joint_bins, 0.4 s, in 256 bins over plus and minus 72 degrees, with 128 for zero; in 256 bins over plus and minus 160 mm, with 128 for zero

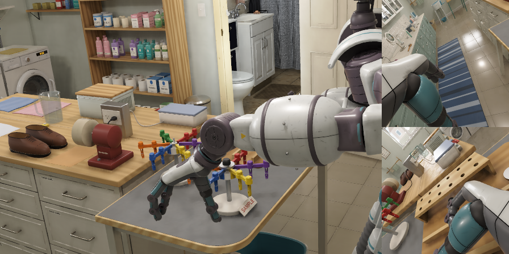R joints -18 47 20 95 112 -33 18, 519 -545 95, 44 83 -34, 82 -53 -22, 93, tips 22 -14 151, 28 39 98, 6 160 147. L joints 84 113 -80 123 84 -46 15, 423 601 335, 0 0 -100, -100 0 0, 119, tips 21 14 152, 30 -130 154, 6 -130 154. Torso joints 553. Base. Camera 2 1582 952, 35 -87 -35, -94 -33 -9

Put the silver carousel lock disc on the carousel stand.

140 128 116 123 125 132 130 201 128 128 128 128 129 126 128 128 128 128 128 128 128 128 128 128 255 128 128 128 128 128 128 128 128 128 129 128 128 128
